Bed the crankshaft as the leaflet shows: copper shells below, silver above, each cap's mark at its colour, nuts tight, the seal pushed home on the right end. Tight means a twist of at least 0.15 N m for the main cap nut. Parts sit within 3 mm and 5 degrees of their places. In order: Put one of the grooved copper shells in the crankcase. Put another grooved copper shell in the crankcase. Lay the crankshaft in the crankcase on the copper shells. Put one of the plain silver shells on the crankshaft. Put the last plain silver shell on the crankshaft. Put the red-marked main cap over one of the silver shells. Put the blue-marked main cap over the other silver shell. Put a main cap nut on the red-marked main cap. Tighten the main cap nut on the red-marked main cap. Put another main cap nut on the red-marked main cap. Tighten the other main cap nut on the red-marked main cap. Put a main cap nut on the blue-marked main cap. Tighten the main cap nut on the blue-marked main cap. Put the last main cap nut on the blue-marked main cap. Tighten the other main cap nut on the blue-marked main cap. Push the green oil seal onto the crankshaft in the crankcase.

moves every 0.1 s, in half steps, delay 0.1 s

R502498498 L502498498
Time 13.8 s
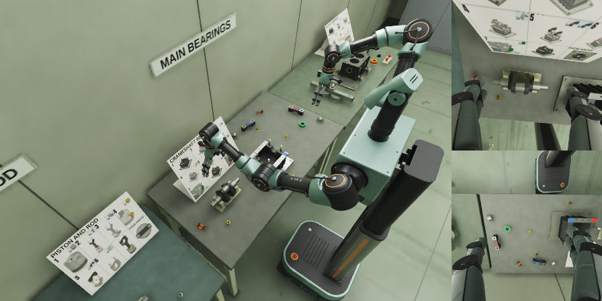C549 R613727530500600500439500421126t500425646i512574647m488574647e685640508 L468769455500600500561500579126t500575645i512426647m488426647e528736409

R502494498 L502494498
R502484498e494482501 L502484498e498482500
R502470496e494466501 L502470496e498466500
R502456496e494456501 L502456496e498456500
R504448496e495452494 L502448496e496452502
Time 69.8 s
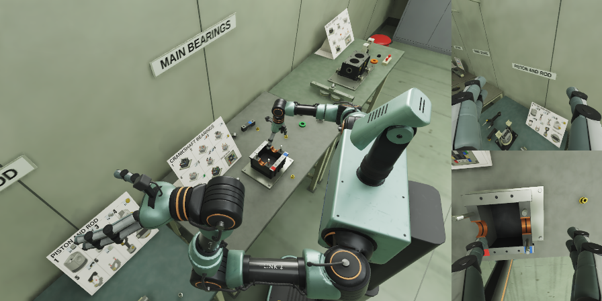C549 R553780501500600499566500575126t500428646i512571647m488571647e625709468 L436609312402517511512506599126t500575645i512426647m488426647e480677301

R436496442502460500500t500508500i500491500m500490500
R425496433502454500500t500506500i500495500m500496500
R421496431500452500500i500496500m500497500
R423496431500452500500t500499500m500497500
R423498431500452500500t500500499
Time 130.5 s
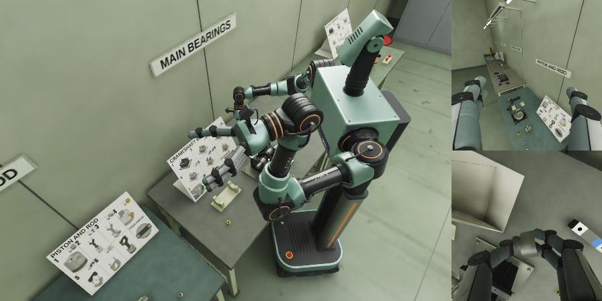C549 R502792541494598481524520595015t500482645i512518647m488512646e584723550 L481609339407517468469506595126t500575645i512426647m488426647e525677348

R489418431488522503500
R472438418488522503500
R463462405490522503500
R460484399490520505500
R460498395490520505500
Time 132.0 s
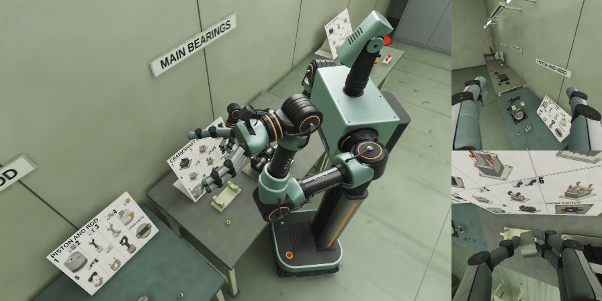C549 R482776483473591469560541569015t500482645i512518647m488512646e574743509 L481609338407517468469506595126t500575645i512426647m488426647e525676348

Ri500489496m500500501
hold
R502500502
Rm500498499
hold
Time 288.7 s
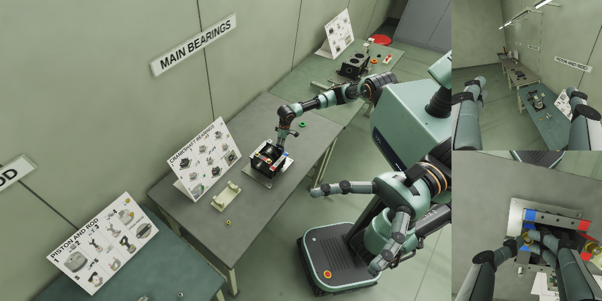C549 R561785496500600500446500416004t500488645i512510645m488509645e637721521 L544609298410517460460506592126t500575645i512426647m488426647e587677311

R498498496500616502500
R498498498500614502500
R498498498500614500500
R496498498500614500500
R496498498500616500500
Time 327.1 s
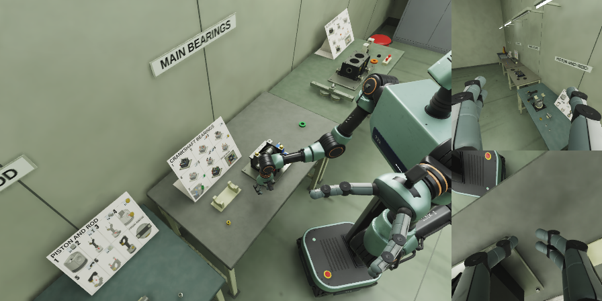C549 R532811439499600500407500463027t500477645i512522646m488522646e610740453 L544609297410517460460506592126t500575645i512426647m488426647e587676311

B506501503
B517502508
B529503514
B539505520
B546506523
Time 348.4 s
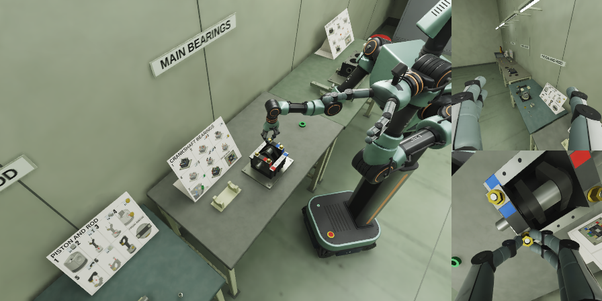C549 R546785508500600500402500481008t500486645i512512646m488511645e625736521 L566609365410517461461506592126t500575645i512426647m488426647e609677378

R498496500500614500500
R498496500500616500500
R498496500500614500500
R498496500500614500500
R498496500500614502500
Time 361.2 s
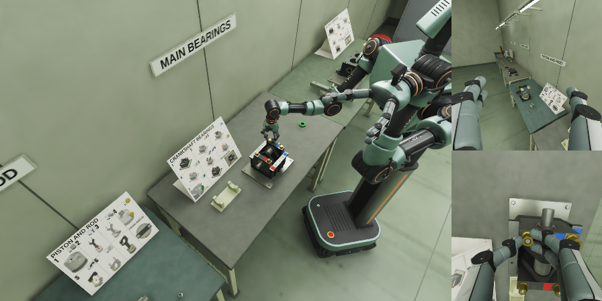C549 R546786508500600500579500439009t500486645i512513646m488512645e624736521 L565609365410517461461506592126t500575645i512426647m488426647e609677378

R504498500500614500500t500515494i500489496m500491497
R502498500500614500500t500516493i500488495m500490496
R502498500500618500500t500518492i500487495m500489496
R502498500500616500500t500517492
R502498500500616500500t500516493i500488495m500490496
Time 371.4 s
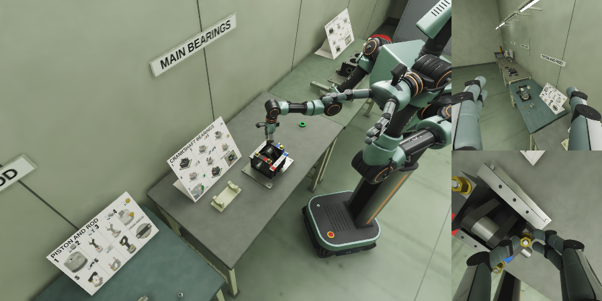C549 R545785509499600500491500600019t500481645i512518646m488516645e625736521 L566609364410517461461506592126t500575645i512426647m488426647e609677378

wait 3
Rt500501500
hold
hold
R506498499500502500500t500499500i500496500m500498501
R508498497500504500500
R506498497500504500500i500496500m500497501
Ri500496500m500496500
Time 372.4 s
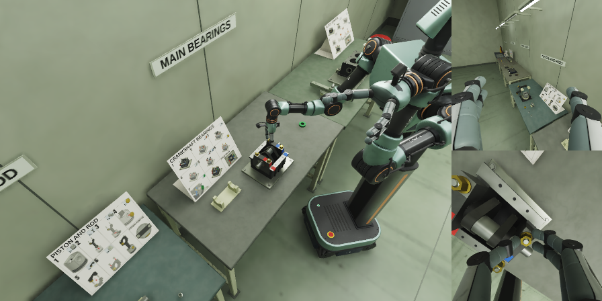C549 R546785508499600500492500600018t500481645i512515646m488515646e625736521 L565609364410517461461506592126t500575645i512426647m488426647e609677378

R502498500500504500500i500496500m500495500
Ri500496500m500495500
R502498502500504500500t500499500i500496500m500495500
R502498502500506500500i500495500m500501500
R502498500500506500500i500495500m500501500
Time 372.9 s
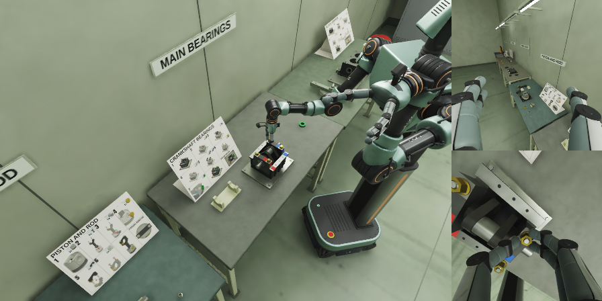C549 R546785508499600500495500600013t500480645i512511647m488510647e625736520 L565609365410517461461506592126t500575645i512426647m488426647e609677378

R502498500500510500500i500494500
R504498500498516500500t500503499i500497498m500496499
R504500500498522500500t500512496i500490495m500489496
R504500498500526500500t500522491i500483491m500482492
R504498498500528500500t500525487i500478488m500478489
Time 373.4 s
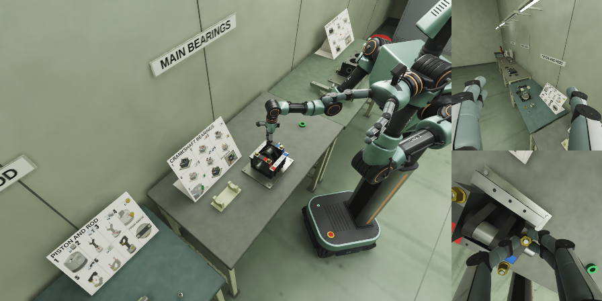C549 R546786509499600500508500600009t500482644i512508647m488509646e625736521 L565609365410517461461506592126t500575645i512426647m488426647e609677378

R504498498500528500500m500480489
R504498498500526500500t500525487i500476487m500479489
R504498498498526500500
R504498498498528500500
R504498498498528500500
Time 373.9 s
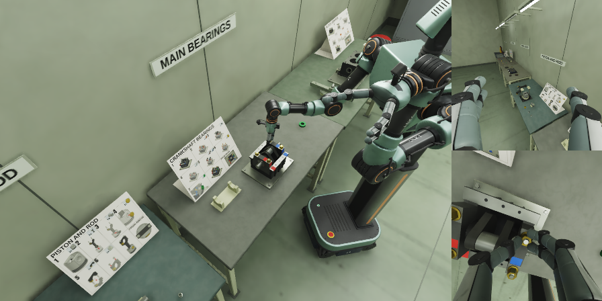C549 R546786509499600501533499594006t500484644i512508647m488507646e625736520 L565609365410517461461506592126t500575645i512426647m488426647e609677378

R504498498498526500500
R504498498498520500500
R504498498498514500500
R504498498498510500500
R504498498498510498500
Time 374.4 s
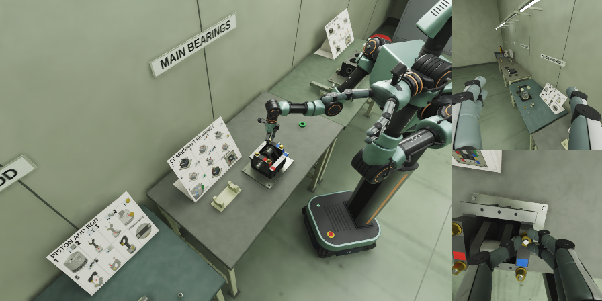C549 R546786509499600501551500586006t500484644i512508647m488507646e625736520 L565609365410517461461506592126t500575645i512426647m488426647e609677378

R502498500500498500500
hold
hold
hold
hold
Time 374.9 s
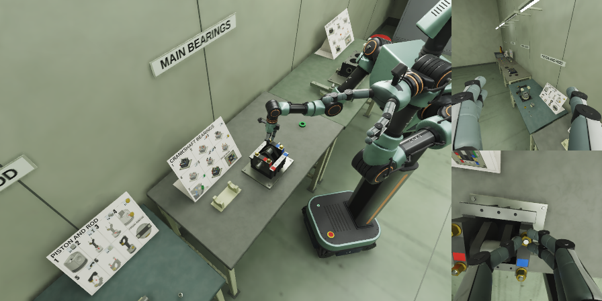C549 R546786509499600502551499586006t500484644i512508647m488507646e625736520 L566609364410517461461506592126t500575645i512426647m488426647e609677378

R502498500498522500500
R502498500498540500500
R502498500498530500500
hold
hold
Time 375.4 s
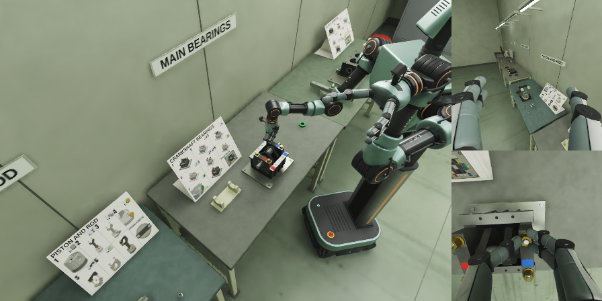C549 R546786509499600501566500575006t500484644i512508647m488508646e625736520 L565609365410517461461506592126t500575645i512426647m488426647e609677378

Rt500519491i500481490m500483492
Rt500506498i500493497m500494498
Rt500499500i500501500m500501500
Rt500498500i500504501m500502500
Rt500497500i500505501m500503500
Rt500496500i500505500m500503500
Rt500492501i500514500m500512500
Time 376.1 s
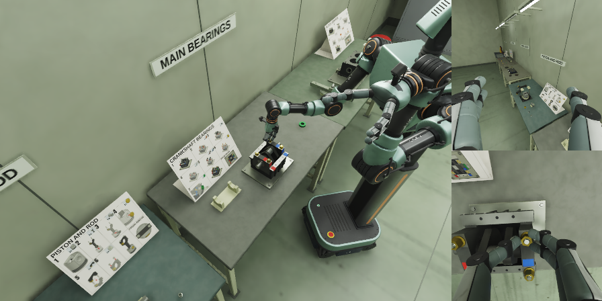C549 R546785508499600501566500575013t500481644i512511647m488511647e625736520 L565609365410517461461506592126t500575645i512426647m488426647e609677378

Rt500495501i500513499m500512500
Rt500499501i500508499m500508500
Rt500502501i500502500m500502500
Ri500499500
Rt500501500
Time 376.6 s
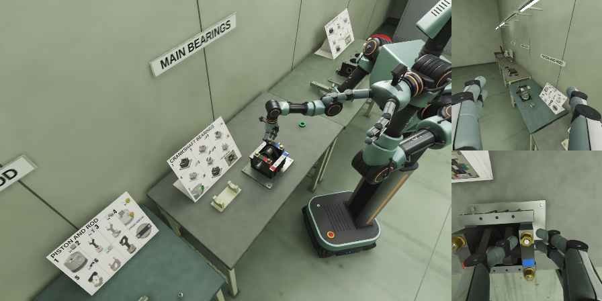C549 R546786508499600501567500575028t500477645i512523647m488522647e625736520 L565609364410517461461506592126t500575645i512426647m488426647e609677378

hold
hold
R511476507t500491500i500508500m500508500
R520458518t500485500i500514500m500514500
R542466544500492500500m500513500
R565488566500486500500
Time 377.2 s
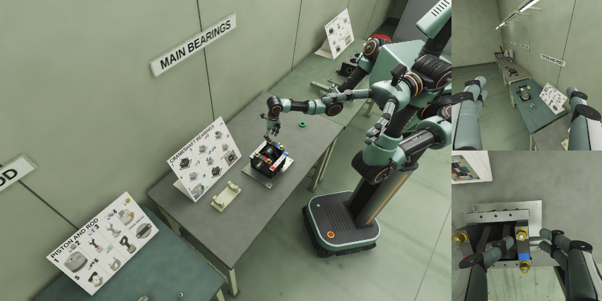C549 R549780511499600501566500575046t500467646i512531647m488531647e626737522 L565609364410517461461506592126t500575645i512426647m488426647e609677378

R578508577500484500500
R576520577500484500500
R571530573500484498500
R569536572500482498500
R571536569500482498500
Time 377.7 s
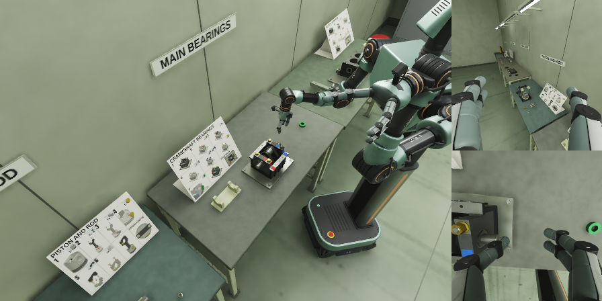C549 R568785531499600501554500584056t500463645i512536647m488536647e644743542 L566609365410517461461506592126t500575645i512426647m488426647e609677378

R571536569500484500500
R573538573500484500500
R571536571498484498500
R571536571498484498500
R573538571500484500500
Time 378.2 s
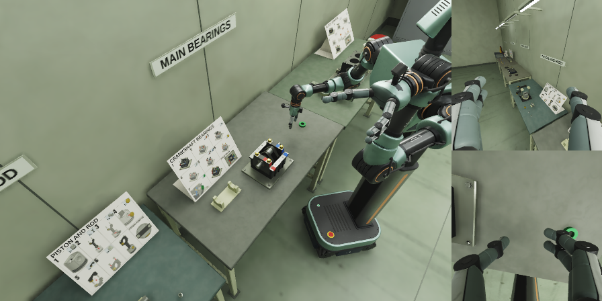C549 R587795550499600500540500592056t500463645i512536647m488536647e663736568 L566609365410517461461506592126t500575645i512426647m488426647e609677378

R573536571500482500500
R569534570500482500500
R567534566500484500500
R562532560500486500500
R549524548500490500500
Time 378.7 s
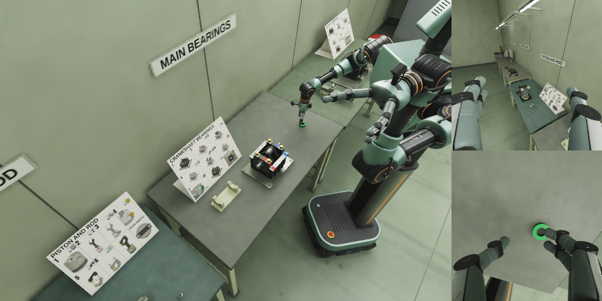C549 R606806569500600500525500597056t500463645i512536647m488536647e675716590 L565609365410517461461506592126t500575645i512426647m488426647e609677378

R538516537500492500500
R522508520
hold
hold
hold
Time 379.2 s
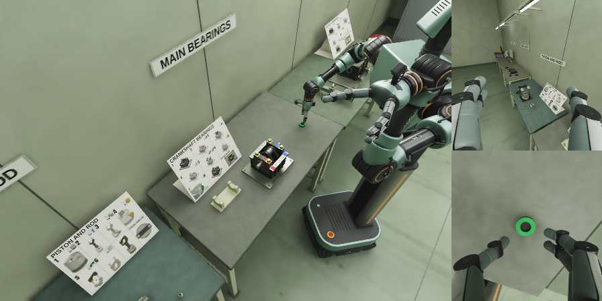C549 R612809576500600500520500598056t500463645i512536647m488536647e677708596 L565609365410517461461506592126t500575645i512426647m488426647e609677378

hold
hold
R502498498
R502498496
hold
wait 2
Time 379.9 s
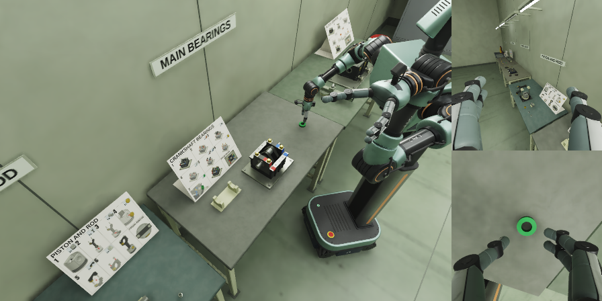C549 R612809575500600500520500598056t500463645i512536647m488536647e677708595 L565609365410517461461506592126t500575645i512426647m488426647e609677378

R498522500
R496548500
R496556498
R498552498502498500500
R500538498
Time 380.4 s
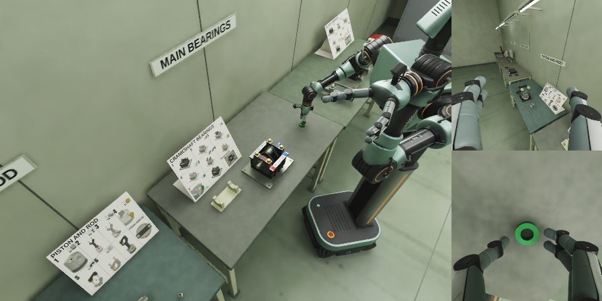C549 R611819575500600500520500598056t500463645i512536647m488536647e679718587 L566609365410517461461506592126t500575645i512426647m488426647e609677378

R502524496
R502510498500500500500
hold
hold
hold
hold
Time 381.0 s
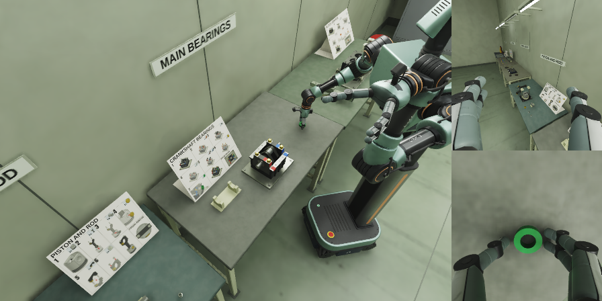C549 R611824575500600500519500598056t500463645i512536647m488536647e679724582 L565609365410517461461506592126t500575645i512426647m488426647e609677378

hold
hold
R502498502
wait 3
Rt500508500i500492500m500491500
Rt500512500i500488500m500488500
Rt500508500i500492500m500492500
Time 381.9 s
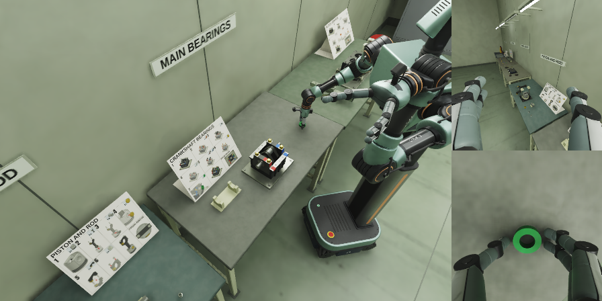C549 R611824575500600500519500598053t500465645i512534647m488534647e679724582 L565609365410517461461506592126t500575645i512426647m488426647e609677378

Rt500507499i500494499m500494499
Rt500518494i500488496m500487496
Rt500528489i500479493m500478493
Rt500528488i500479493m500478492
Rt500529488i500477493m500476492
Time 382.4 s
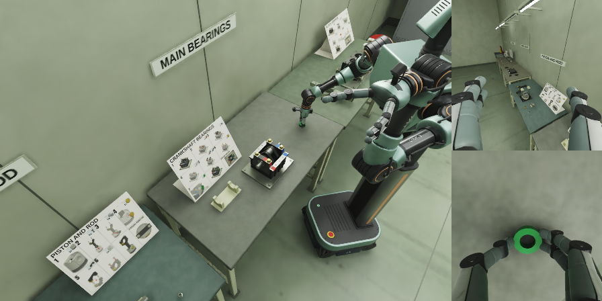C549 R611824575500600500519500598037t500473645i512527646m488527646e679724582 L565609365410517461461506592126t500575645i512426647m488426647e609677378

hold
hold
R500486496
R495474490500498502500
R486470475501490514500
R474472458504482526500
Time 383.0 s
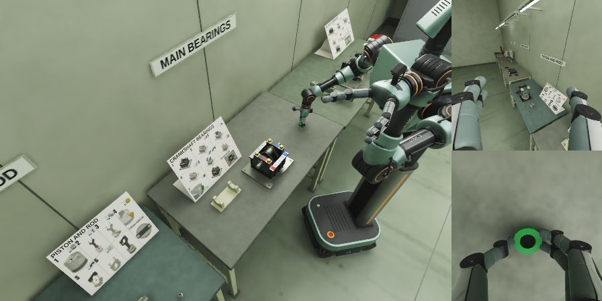C549 R610821574500600500519500598037t500473645i512527646m488527646e679723583 L565609365410517461461506592126t500575645i512426647m488426647e609677378

R467474447505474532500
R464474443503470532500
R464476443499470530500
R463478447495470529500
R463480445491470531500
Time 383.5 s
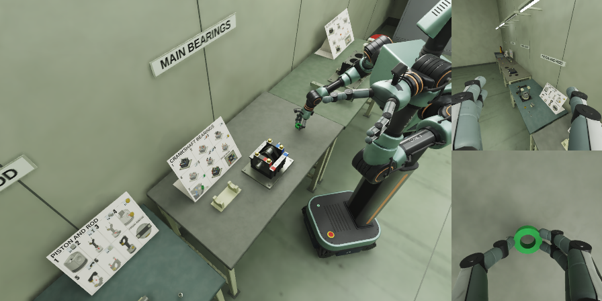C549 R601815561474597500496499600037t500473645i512527646m488527646e686724580 L566609365410517461461506592126t500575645i512426647m488426647e609677378

R463480447489470535500
R465480445486470540500
R467480447482472542500
R469482455482476538500
R474486464483480532500
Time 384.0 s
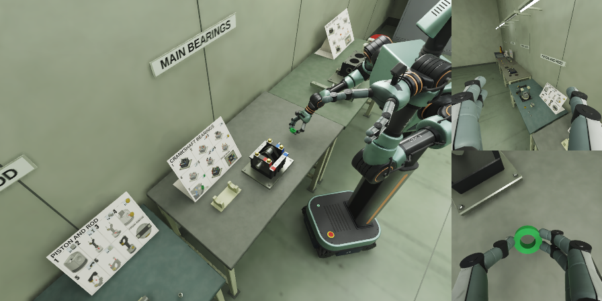C549 R590809546446582478468504595037t500473645i512527646m488527646e690725576 L565609365410517461461506592126t500575645i512426647m488426647e609677378

R477488468485482528500
R479488474486486523500
R484490477488488521500
R488492479488488521500
R488490479488488521500
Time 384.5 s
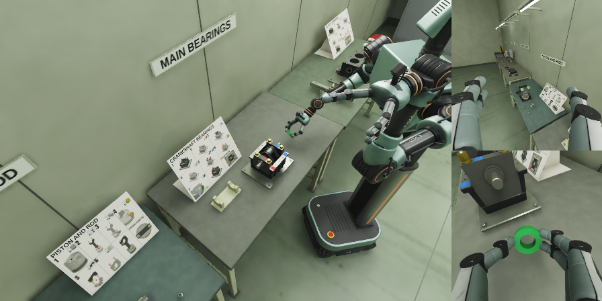C549 R583806537433562459453506588037t500473645i512527646m488527646e689728573 L565609365410517461461506592126t500575645i512426647m488426647e609677378

R486490477488488521500
R484492475486486525500
R481490472483486530500
R477488470481484532500
R475486468479482534500
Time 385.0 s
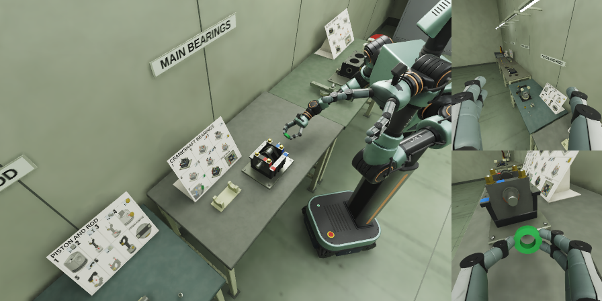C549 R578804531427541444441506581037t500473645i512527646m488527646e685733567 L566609365410517461461506592126t500575645i512426647m488426647e609677378

R470486463476478539500
R468486461475478537500
R472486464479482528500
R484490475486488517500
R495494488493492509500
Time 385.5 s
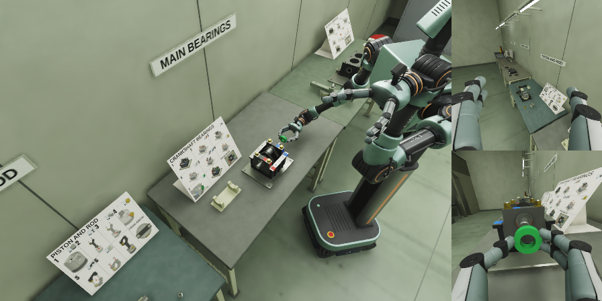C549 R570800521432505427427501568037t500473645i512527646m488527646e667741556 L565609365410517461461506592126t500575645i512426647m488426647e609677378

hold
hold
hold
hold
R484500481
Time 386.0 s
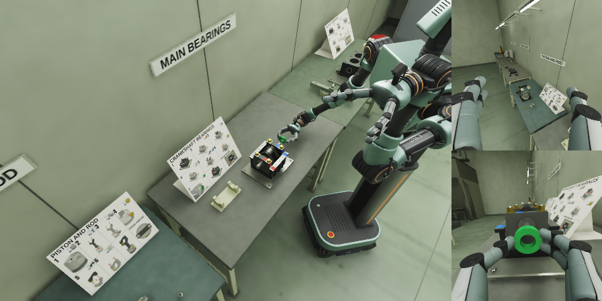C549 R569799520434499425425500566037t500473645i512527646m488527646e663742554 L566609365410517461461506592126t500575645i512426647m488426647e609677378

R472500464
R479498472
R495498490
hold
hold
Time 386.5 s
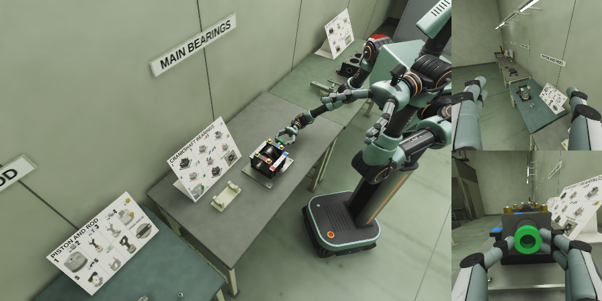C549 R565799515434500425425500566037t500473645i512527646m488527646e659743551 L565609364410517461461506592126t500575645i512426647m488426647e609677378

hold
hold
R500498498
R497498494
R495498492
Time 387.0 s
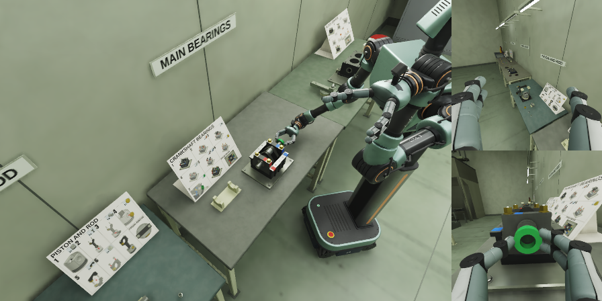C549 R565799515434500425425500566037t500473645i512527646m488527646e659743551 L566609365410517461461506592126t500575645i512426647m488426647e609677378

R495498492
R495498490
R493498491
R493498491
R495498490
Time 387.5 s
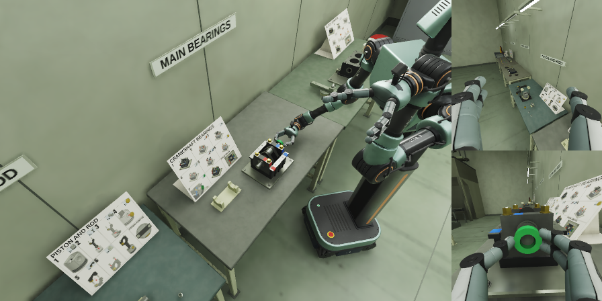C549 R563799512434500425425500566037t500473645i512527646m488527646e658743550 L566609365410517461461506592126t500575645i512426647m488426647e609677378

R495498492
R495498492
R495498492
R493498493
R493498491
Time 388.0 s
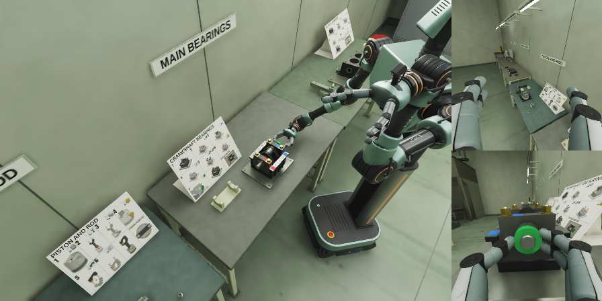C549 R561799510434500425425500566037t500473645i512527646m488527646e657744548 L565609365410517461461506592126t500575645i512426647m488426647e609677378

R495498490
R495498492
R495498492
R495498492
R493498491
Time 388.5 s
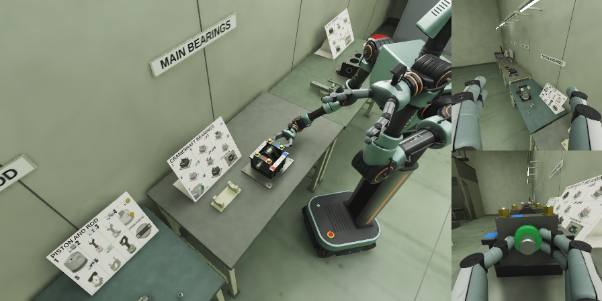C549 R559799508434500425425500566037t500473645i512527646m488527646e655744547 L565609365410517461461506592126t500575645i512426647m488426647e609677378

hold
R502498500
hold
Rt500528489i500476492m500475492
hold
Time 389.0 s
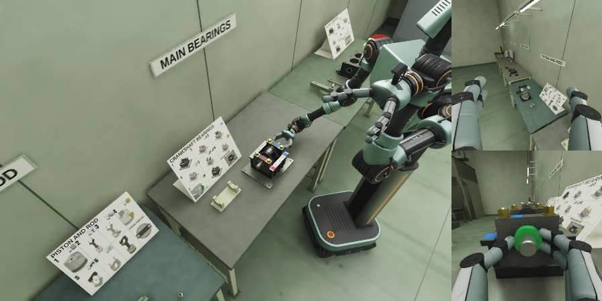C549 R559800507434500425425500566037t500473645i512527646m488527646e654744546 L566609365410517461461506592126t500575645i512426647m488426647e609677378

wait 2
Rt500524491i500480493m500479493
Rt500510497i500491498m500491498
Rt500499500i500501500m500501500
Rt500498500i500502500m500502500
Rt500498500i500503500m500503500
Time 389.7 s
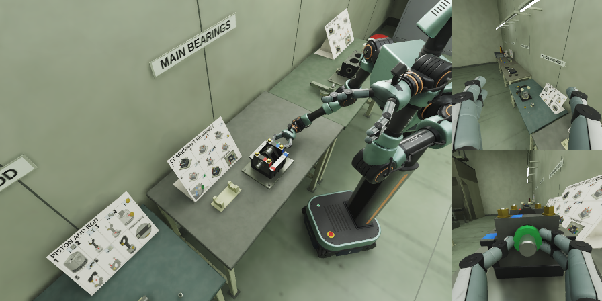C549 R559800507434500425425500566040t500471645i512528646m488528646e654744546 L565609365410517461461506592126t500575645i512426647m488426647e609677378

Rt500497500i500504500m500504500
Rt500492500i500508500m500508500
Rm500506500
hold
hold
